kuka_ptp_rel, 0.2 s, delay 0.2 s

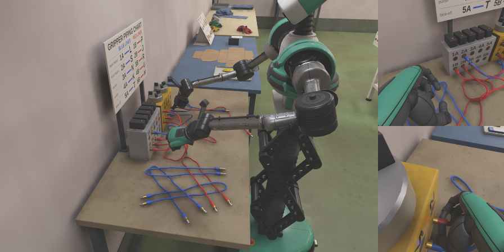R joints 41 19 -51 68 7 -86 143, 590 -207 37, 48 15 -86, -9 -97 -22, 1, tips 14 36 105, 19 57 108, 7 45 62, -10 43 56, -22 42 51. L joints 70 92 -91 111 107 -26 11, 431 322 181, -1 -50 -87, -100 3 -1, 13, tips 18 -27 106, 17 -67 108, 6 -43 74, -10 -40 66, -22 -39 59. Torso joints 390. Base. Camera 240 1204 818, 15 -84 -53, -98 -18 0

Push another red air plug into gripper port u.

R: PTP_REL {A1 -0.77, A2 0.87, A3 -0.07, A4 1.90, A5 -0.06, A6 -0.26, A7 -0.07}
R: GRIP(0.0)
L: PTP_REL {A1 -0.02, A2 0.25, A3 -0.03, A4 0.22, A5 0.09, A6 0.10, A7 -0.14}
L: GRIP(13.5)
SET_base({forward 0.3, left 0.0, turn_left 0.01})
